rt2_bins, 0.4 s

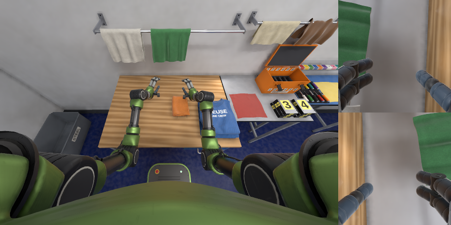R 701 -114 1049, 88 47 -10, 12 -1 99, 60, tips 0 -39 145, 12 38 146, -12 38 146. L 719 84 1048, 88 -46 -10, -12 -1 -99, 59, tips 0 39 146, 12 -38 147, -12 -38 146. Base. Head 0 60. Camera 100 0 1681, 50 0 -87, 0 -100 0

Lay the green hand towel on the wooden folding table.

0 164 135 135 128 71 129 134 128 128 128 128 128 128 128 128 128 154 132 132 129 72 127 134 128 128 128 128 128 128 128 128 128 128 128 128 128 128
